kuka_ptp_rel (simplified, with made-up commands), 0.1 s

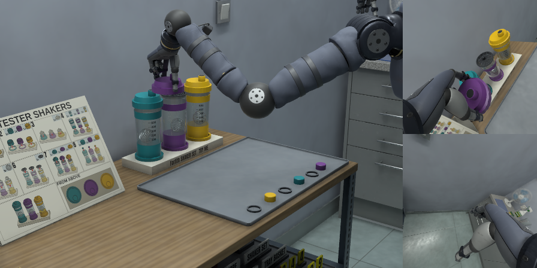R joints 100 19 -71 88 -116 98 -116, 588 -31 449, 0 0 -100, 100 0 0, 96, tips 15 -12 123, 21 106 124, 4 106 125, -13 107 122, -28 104 102. L joints 2 59 51 83 55 -94 -20, 377 702 288, 0 0 -100, -97 -25 0, 88, tips 15 3 125, 25 -100 125, 6 -100 126, -10 -42 56, -22 -42 51. Torso joints 780. Base. Camera -1439 1007 738, 93 -21 -31, -22 -98 0

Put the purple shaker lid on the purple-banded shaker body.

L: PTP_REL {A1 3.56, A2 1.22, A3 -7.12, A4 0.28, A5 -2.96, A6 1.98, A7 8.80}
L: GRIP(73.2)
